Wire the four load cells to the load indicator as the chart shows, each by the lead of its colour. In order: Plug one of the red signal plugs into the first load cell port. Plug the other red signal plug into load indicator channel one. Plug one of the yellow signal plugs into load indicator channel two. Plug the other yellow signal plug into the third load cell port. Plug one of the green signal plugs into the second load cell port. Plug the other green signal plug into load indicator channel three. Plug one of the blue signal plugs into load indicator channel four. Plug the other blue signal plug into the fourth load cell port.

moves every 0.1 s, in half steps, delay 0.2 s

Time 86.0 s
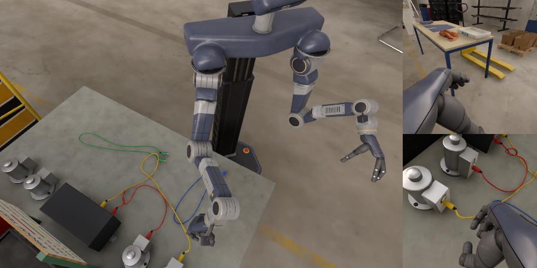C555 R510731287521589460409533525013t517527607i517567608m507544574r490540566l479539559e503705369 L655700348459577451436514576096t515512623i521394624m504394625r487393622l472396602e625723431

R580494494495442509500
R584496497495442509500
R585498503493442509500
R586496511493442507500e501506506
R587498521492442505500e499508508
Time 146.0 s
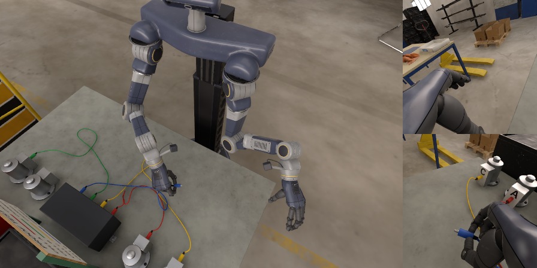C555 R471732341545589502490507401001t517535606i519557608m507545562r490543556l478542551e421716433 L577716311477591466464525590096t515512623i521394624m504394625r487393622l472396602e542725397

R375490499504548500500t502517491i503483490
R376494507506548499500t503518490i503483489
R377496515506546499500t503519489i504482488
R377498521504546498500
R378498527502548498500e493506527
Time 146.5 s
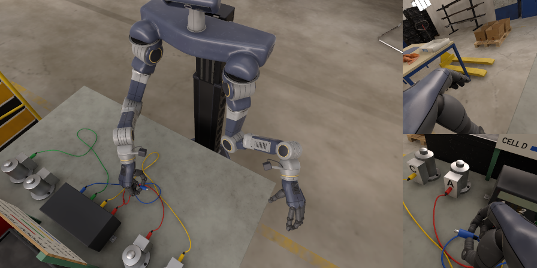C555 R437730341543589486448512415001t517535606i519557608m507545562r490543556l478542551e419717440 L577716311477591466464525590096t515512623i521394624m504394625r487393622l472396602e542725397

R381500534504548498500t503517490i504484490
R384502542504548498500t503518489i504483489
R387504550504548498500t503516491i504485490
R389504556502548498500t502514492i503486492
R392504563502550498500t502513493i502488493
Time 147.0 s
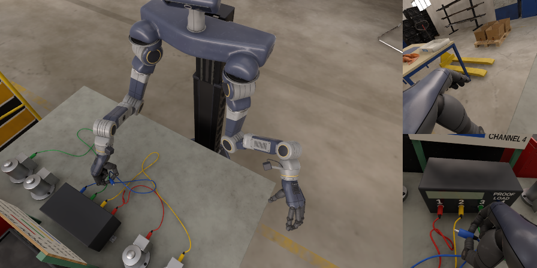C555 R404730350536588470417516447001t517535606i518557608m507545562r490543556l478542551e419720447 L577716311477591466464525590096t515512623i521394624m504394625r487393622l472396602e542725397

R397506571502550496500t502515492i503486492e502506524
R401508577502548496500t502513493i501488492e502504524
R404508578502548496500t503512494i497489493
R408510580502550496500t504513493i502488493
R405514576502552496500t503515492i503486492
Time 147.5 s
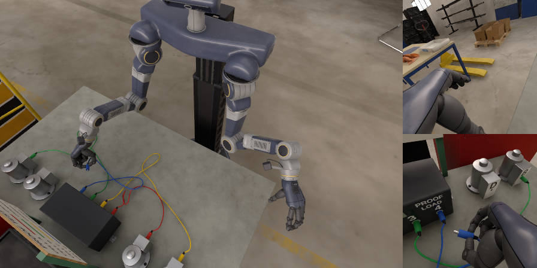C555 R378732366524588458403520486001t516534606i518557608m507545562r490543556l478542551e421721453 L577716311477591466464525590096t515512623i521394624m504394625r487393622l472396602e542725397

R402520568500556496500t503513493i503488493 L500500502
R406528546500554496500t502515492i503486492
R421534512500548496500t502513493i502488493
R442532484500540498500t502515492i503486492
R463528470500528500500t503517491i502484490e467480473
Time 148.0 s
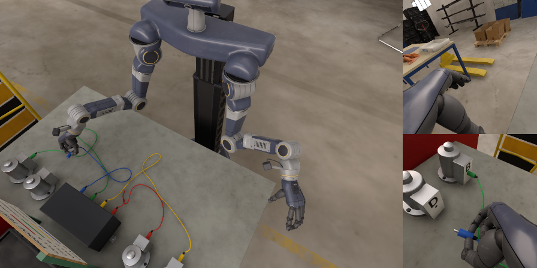C555 R352738382506587451409525534001t517534606i519557608m507545562r490543556l478542551e420721454 L577716311477591466464525590096t515512623i521394624m504394625r487393622l472396602e542725397

R481518474500516500500t504518489i498483488 L502500502500500502500
R495506488t505519488
Rt504518490i504484490 L502498502500500500500
Rt502513493i502488493r500501499l500500499 L500498502
Rt501509495i501492495m500501499
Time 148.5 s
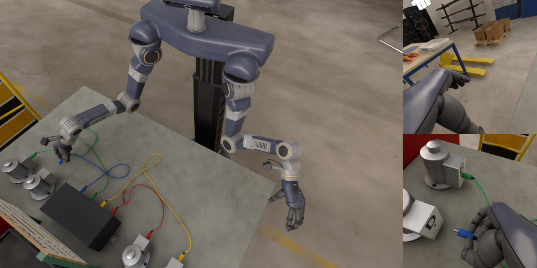C555 R344743377497587451417526550001t518535606i519556608m507545562r490543556l478542551e413717449 L577716311476591466464524590096t515512623i521394624m504394625r487393622l472396602e542725397

R500500502
R500502500t502509496
R493506487510496495500i502491495m500500501
R487508471517494490500
R485506467513496493500t501510495i502490495r500499500l501500501
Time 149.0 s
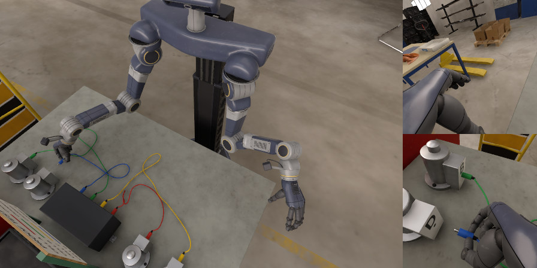C555 R344744376499588453417526549002t518534606i518557608m507546562r490544555l478542550e412716447 L577716311476591466464524590096t515512623i521394624m504394625r487393622l472396602e542725397

R487504473t501512494i502488493
R490500481i502489494
R492496485t501509496i501491495
R493496489t502509496 L502498504
R495498492
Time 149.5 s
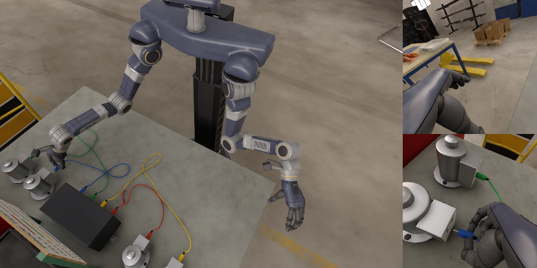C555 R340745369503591458417525549002t517534606i520557608m507546563r490543556l478542551e406710440 L576716311477591466464524590096t515512623i521394624m504394625r487393622l472396602e542725397

R497498494
R498498496
Rt502511494i502490494
Rt502513494i502488493
Rt503515492i503486491
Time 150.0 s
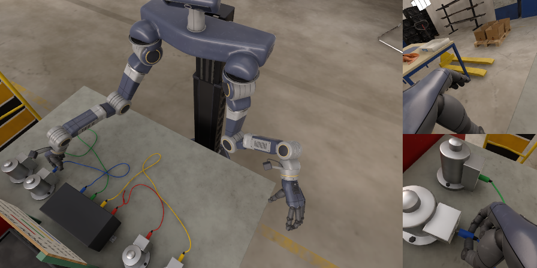C555 R339745368503591458417525549002t518534606i518557608m507546563r490543556l478542551e405709439 L577716311476591466464524590096t515512623i521394624m504394625r487393622l472396602e542725397

Rt503516491i502484489
Rt503518490i499481486
R504496498500498500500t504519489
Ri504482488
hold
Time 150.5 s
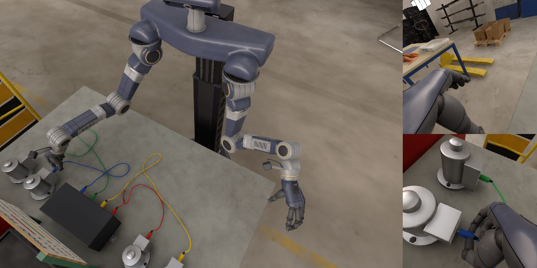C555 R339745367503591458417526549001t517535606i518557608m507546563r490543556l478542551e405709439 L577716311476591466464524590096t515512623i521394624m504394625r487393622l472396602e542725397

hold
R499496494500504500500
R499494488502506500500
R496494484
R494494483
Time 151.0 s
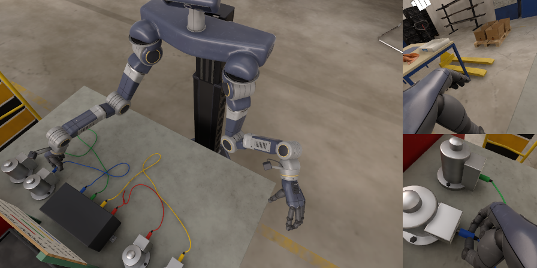C555 R339745367503591459418526551001t517535606i518557608m507546563r490543556l478542551e404708437 L577716311476591466464524590096t515512623i521394624m504394625r487393622l472396602e542725397

R494496481498500500500
R494494479
R494496483
hold
R501496494t504518490
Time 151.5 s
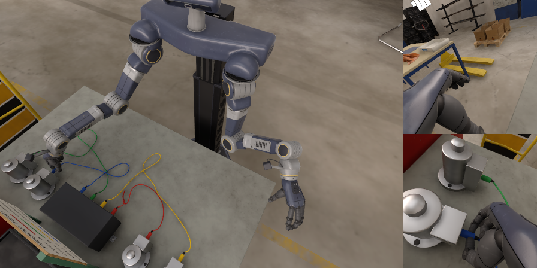C555 R338745365503591460419526553001t516535605i518557608m507546563r490543556l478542551e403706435 L576716311476591466464524590096t515512623i521394624m504394625r487393622l472396602e542725397

R504498502
R505498506
R505498506
hold
hold
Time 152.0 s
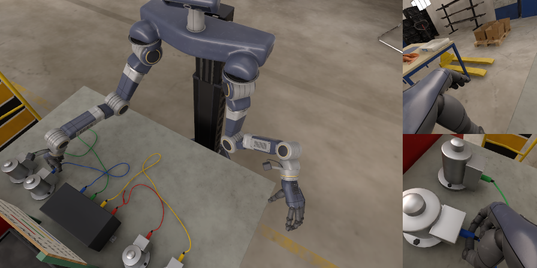C555 R339745366503591459419526552001t516535606i518557608m507546563r490543556l478542551e404708437 L576716311477591466464524590096t515512623i521394624m504394625r487393622l472396602e542725397

R504498502t501510495i502490495
Rt499500500i500499500
Rt500498500i500501500
R502496502t500497500i499502499
R503490506t500496500i500503499
R501478512t500493501i499508499m500499503r500499502l500499501
